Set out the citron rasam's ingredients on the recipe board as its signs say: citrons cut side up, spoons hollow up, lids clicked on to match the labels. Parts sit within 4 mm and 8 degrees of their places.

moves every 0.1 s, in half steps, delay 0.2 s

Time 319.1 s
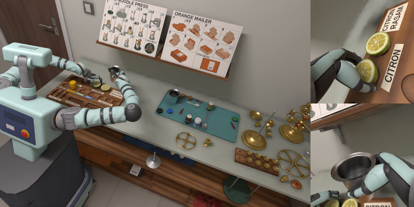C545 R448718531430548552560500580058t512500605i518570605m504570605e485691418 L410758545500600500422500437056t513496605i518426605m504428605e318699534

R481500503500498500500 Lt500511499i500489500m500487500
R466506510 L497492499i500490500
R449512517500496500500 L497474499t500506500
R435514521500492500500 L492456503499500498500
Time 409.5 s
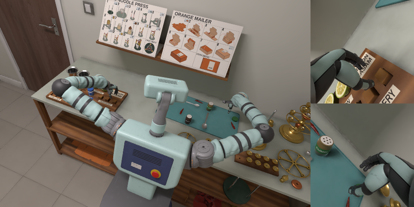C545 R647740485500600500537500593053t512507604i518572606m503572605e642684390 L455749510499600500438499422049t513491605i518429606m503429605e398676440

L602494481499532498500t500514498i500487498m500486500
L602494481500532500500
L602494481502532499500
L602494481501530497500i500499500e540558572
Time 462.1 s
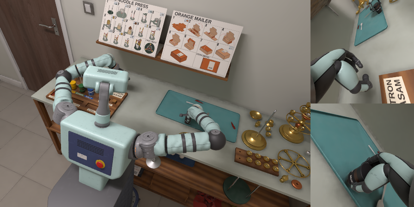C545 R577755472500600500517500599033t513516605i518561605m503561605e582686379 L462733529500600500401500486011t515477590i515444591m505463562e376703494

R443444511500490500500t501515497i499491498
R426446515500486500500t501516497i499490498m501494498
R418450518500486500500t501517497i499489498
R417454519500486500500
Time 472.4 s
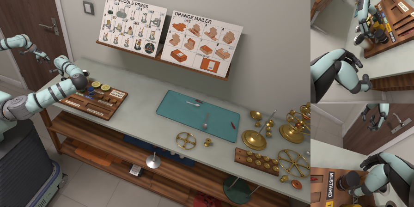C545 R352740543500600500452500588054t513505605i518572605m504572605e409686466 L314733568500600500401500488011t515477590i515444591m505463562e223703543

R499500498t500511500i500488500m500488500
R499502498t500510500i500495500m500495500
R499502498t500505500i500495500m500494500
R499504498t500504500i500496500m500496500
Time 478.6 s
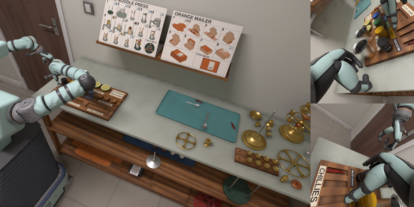C545 R355736521501600499442501582059t513490603i513585605m505537563e427682458 L331733562500600500401500488011t515477590i515444591m505463562e240703538

B503460499
B504457499
B504454499
B504451500
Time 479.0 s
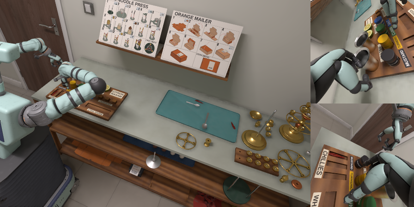C545 R370736516501600499443501582059t513490603i513585605m505537563e444682452 L346733558500600500401500488011t515477590i515444591m505463562e257703533

B505449500
B505446499
B505444499
B505441499
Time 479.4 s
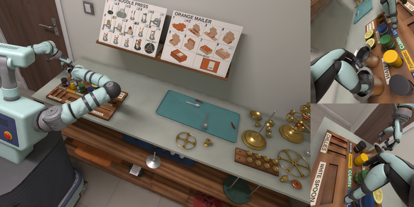C545 R394736509501600499443501582059t513490603i513585605m505537563e466682446 L370733551500600500401500488011t515477590i515444591m505463562e279703527

B505439499
B505437499
B506435499
B506433499
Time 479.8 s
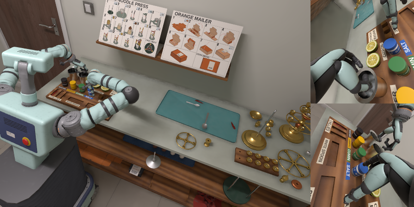C545 R417736502501600499443501582059t513490603i513585605m505537563e492682437 L393733544500600500401500489011t515477590i515444591m505463562e306703519

B506432499
B506430498
B506429498
B506428499
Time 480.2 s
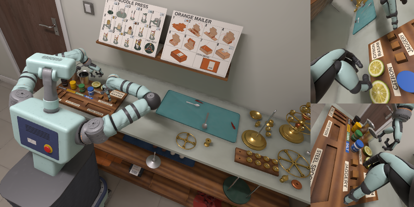C545 R450736492501600499443501582059t513490603i513585605m505537563e521682428 L426733534500600500401500489011t515477590i515444591m505463562e335703510

B506428499
B506427499
B506426499
B506425499
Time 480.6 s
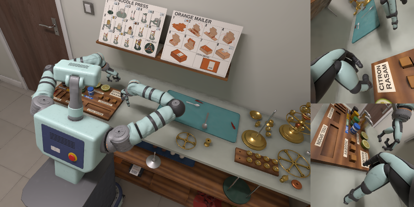C545 R481736482501600499444501583059t513490603i513585605m505537563e552682418 L458733524500600500401500489011t515477590i515444591m505463562e366703501

B507425499
B507425499
B506425498
B506426498
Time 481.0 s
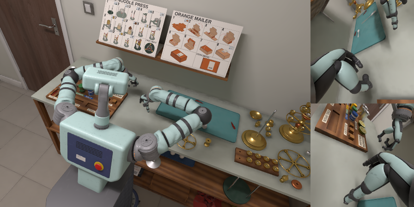C545 R509736473501600499444501583059t513490603i513585605m505537563e584682408 L486733515500600500401500490011t515477590i515444591m505463562e399703491

B506426499
B506426499
B506427499
B506428499
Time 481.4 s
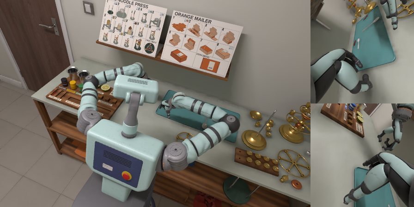C545 R545736461501600499444501583059t513490603i513585605m505537563e615682397 L522733504500600500400500490011t515477590i515444591m505463562e431703481

B506429499
B506431499
B506433499
B506433499
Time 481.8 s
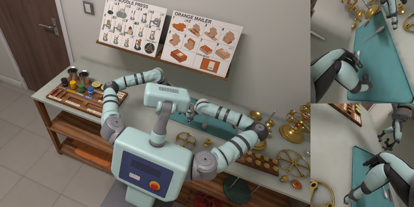C545 R576736451500600499445501583059t513490603i513585605m505537563e646682387 L553733494500600500400500490011t515477590i515444591m505463562e461703472

B506435499
B506437499
B505439499
B505442499
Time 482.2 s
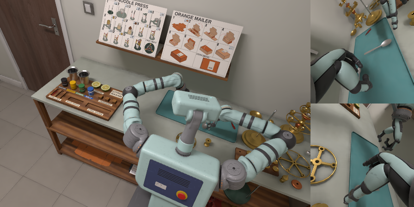C545 R604736442500600499445501583059t513490603i513585605m505537563e673682378 L581733485500600500400500491011t515477590i515444591m505463562e489703463

B505444499
B504446499
B504449499
B504452499
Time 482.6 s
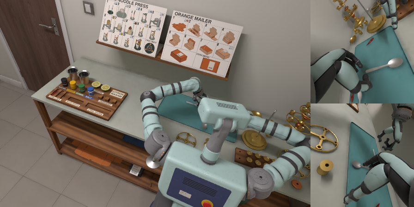C545 R625736435500600499445501584059t513490603i513585605m505537563e698682369 L603733478500600500400500491011t515477590i515444591m505463562e513703455

B504454499
B504456499
B504460500
B503463500
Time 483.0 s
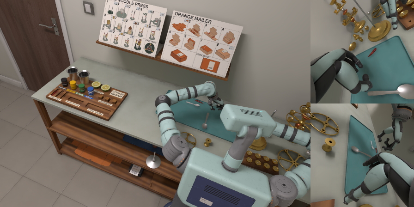C545 R646736428500600499445501584059t513490603i513585605m505537563e717682362 L623733471500600500400500491011t515477590i515444591m505463562e534703449

B503466499
B503470499
B502473500
B502476500
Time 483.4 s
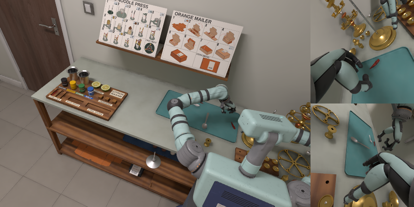C545 R661736423500600499445501584059t513490603i513585605m505537563e732682357 L639733466500600500400500491011t515477590i515444591m505463562e548703444

B502480500
B501483499
B501486500
B501490500
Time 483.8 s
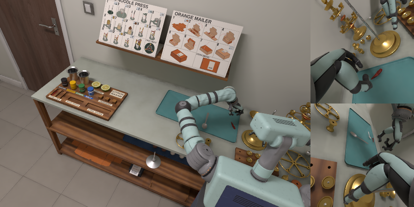C545 R672736420500600499446501584059t513490603i513585605m505537563e741682354 L649733462500600500400500492011t515477590i515444591m505463562e557703441

B501494500
hold
hold
hold
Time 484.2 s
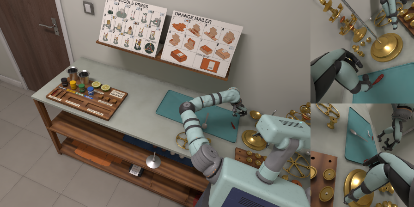C545 R675736419500600499445501584059t513490603i513585605m505537563e744682353 L652733461500600500400500492011t515477590i515444591m505463562e560703440

hold
hold
hold
Rt500504501i500499500 L506518506
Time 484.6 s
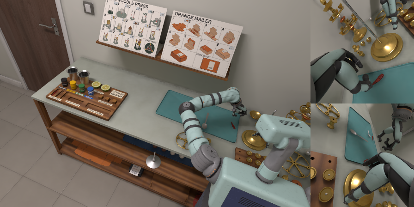C545 R674736419501600499445501584059t513490603i513585605m505537563e744682353 L652733462500600500400500492011t515477590i515444591m505463562e560703440

Rt500509499i500494498 L513544516500498500500
Rt500513495i500489491 L519566526500494500500
Rt500514489i500491490 L523578531500494500500
Rt500512487i500491487 L520570527501496502500
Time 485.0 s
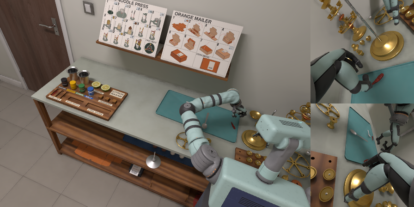C545 R674736419501600499446501584050t513496604i513580606m505537563e744682353 L654740464500600500400500490011t515477590i515444591m505463562e563708441

Rt500511491i500491493 L515552519503496501500
Rt501511495i501490495 L507526510
Rt501510499i501490499
Rt501510499i501495499
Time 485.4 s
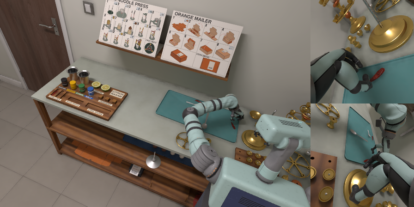C545 R674736419500600499446501584028t513511591i513567592m505537563e744682353 L658754470499600500401499487011t515477590i515444591m505463562e568715440

Ri501495500
Ri501495500
Rt499495500i500497500m500500499
Rt500496500m499500500
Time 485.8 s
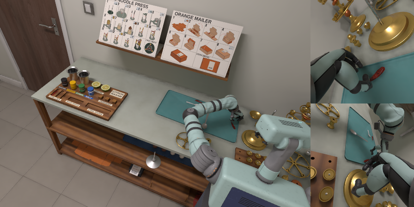C545 R674736419500600499445501584012t514523590i514558591m505537563e744682353 L658754470500600500401500487011t515477590i515444591m505463562e568715440

Rt500501500i500499500m499500500
Rt501503500m500500501
Rt501504500
Rt500502499i500496499m500500499 L501502497
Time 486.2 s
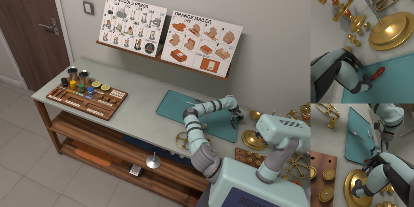C545 R674736419500600499445501584013t514521590i514556591m505537562e744682353 L658754470500600500401500487011t515477590i515444591m505463562e568715440

Rt500501500i500499500m500500499 L499520496499498498500
Rt500502499i500497499 L498540497499496498500
Rt500500501i500501501m500500501 L498546497
L499540498
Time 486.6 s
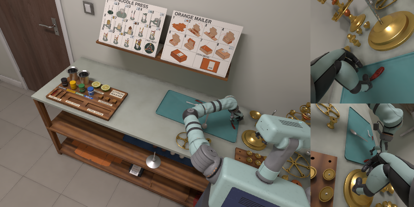C545 R674736419500600499445501584009t514523590i515554591m505537562e744682353 L658758470500600500401500486011t515477590i515444591m505463562e567718440

L499528498
L499516498t500497500i500503500
Lt500495500i500505500
L499498496500498500500
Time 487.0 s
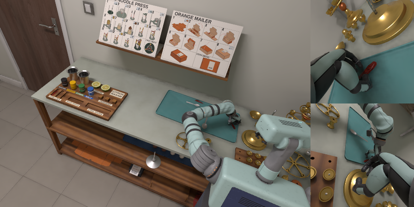C545 R674736419500600499445501584010t514524591i515555592m505537563e744682353 L658766470500600500401500485011t515477590i515444591m505463562e568722439

Li501505500
Li501505500
L499496498500502500500t500499500i501505500
Lt500499500i500505500
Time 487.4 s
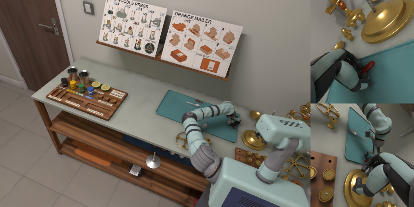C545 R674736419500600499445501584010t514524591i515555592m505537563e744682353 L658766470500600500401500484003t515472590i515450592m505463562e567722439

L499498498t500501499i500501499
Lt500498498i500502498m500500497
L499494498
L498476497t501496499i501504499
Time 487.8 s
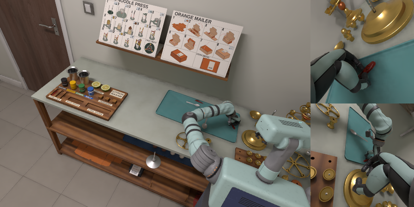C545 R674736419500600499445501584010t514524591i515555592m505537563e744682353 L658766470500600500401500485003t515473590i515452591m505463562e568722439

L491460494500504500500m500500497
L466460481500516500500
L444468470500526500500t500495498m500500497
L438474467500532500500i500504498m500500497
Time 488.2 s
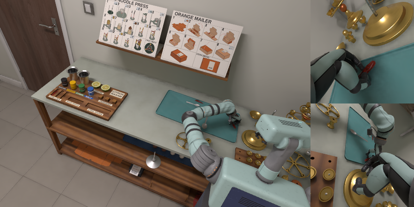C545 R674736419500600499445501584010t514524591i515555592m505537563e744682353 L656761469500600500401500488002t515473590i516453592m505463558e564719439

L439476469500534500500
L441480469500532500500
L441482469500532500500
L440480467498534501500
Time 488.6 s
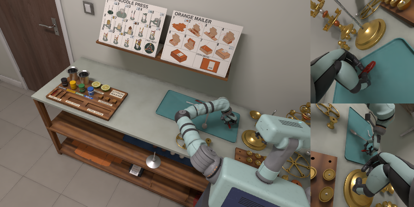C545 R674736419500600499445501584010t514524591i515555592m505537563e744682353 L643756462501600501401501511002t515473590i515453592m505463555e552717438

L441480469498532501500
L449482474498526501500
L461488478498518501500
L480492487
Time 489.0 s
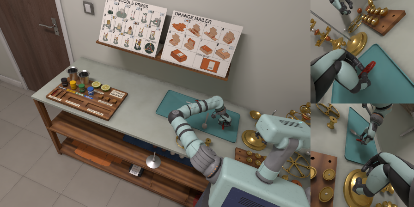C545 R674736419500600499445501584010t514524591i515555592m505537563e744682353 L630752455501600500407500536002t514473590i515453592m505463555e543715435

hold
hold
hold
B500503500
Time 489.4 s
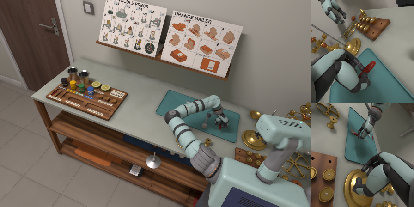C545 R674736419501600499445501584010t514524591i515555592m505537563e744682353 L627751454500600500408500539002t514473590i515453592m505463555e541715434

B499510501
L496498498500502500500 B498519501
B497529501
B496538502
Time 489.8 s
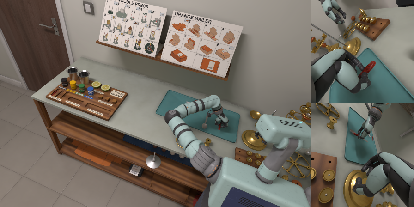C545 R671736420500600499445501584010t514524591i515555592m505537563e739682355 L624751455500600500408500540002t514473590i515453592m505463555e537715435

B495546503
B494552503
B494558503
B494562504
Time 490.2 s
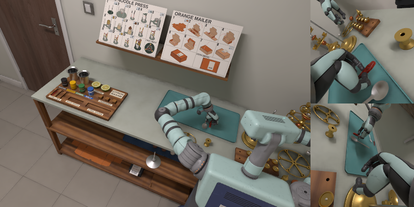C545 R654736426500600499445501583010t514524591i515555592m505537563e720682362 L606752460500600500408500539002t514473590i515453592m505463555e517715441

B493565504
B493567504
B493567504
B493566504
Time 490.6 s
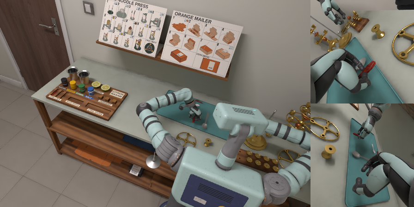C545 R622736436501600499444501583010t514524591i515555592m505537563e693682372 L574752470500600500408500538002t514473590i515453592m505463555e489715448

B493562504
B494558504
B495553503
B495546503
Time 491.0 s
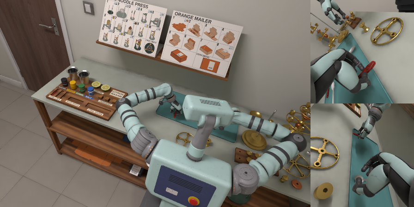C545 R596736443501600499443502582010t514524591i515555592m505537563e665682381 L548752477500600500407501537002t514473590i515453592m505463555e461715455

B496538502
B497530502
Lt501496499m500499499 B498521501
B499510501
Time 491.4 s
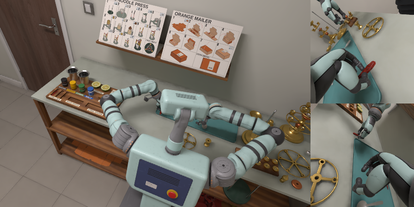C545 R575736449501600499442502582010t514524591i515555592m505537563e648682386 L527752482500600500407501536002t514473590i515453592m505463555e443715459

hold
hold
hold
hold
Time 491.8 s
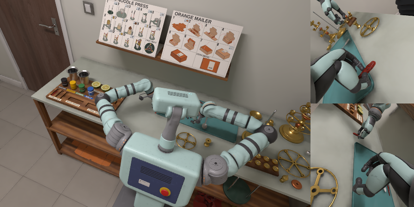C545 R573736450501600499442501581010t514524591i515555592m505537563e646682387 L525752483500600500407500536003t515473591i515453592m505462554e440715460

hold
R519506511500492500500 L499476498
R544516526500484500500 L501454497
R563526538501476502500 L502446496
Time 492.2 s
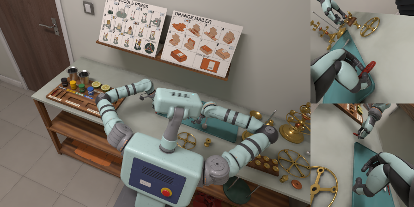C545 R574737450501600499441502581010t514524591i515555592m505537563e646683387 L525751483500600500407500536003t515473591i515453592m505462554e440714460

R576532546501468502500 L501448497
R579532551502464499500 L499468498
R576532550502462499500 L499488498
R576534550502462499500
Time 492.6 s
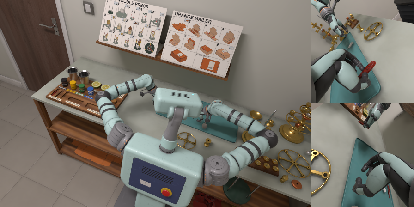C545 R590744462500600499424501565010t514524591i515555592m505537563e648693387 L525740483500600500407500536003t515473591i515453592m505462554e440709460

R578532549502464499500
R565526541502472499500
R548520529503480498500
R526508514503488498500
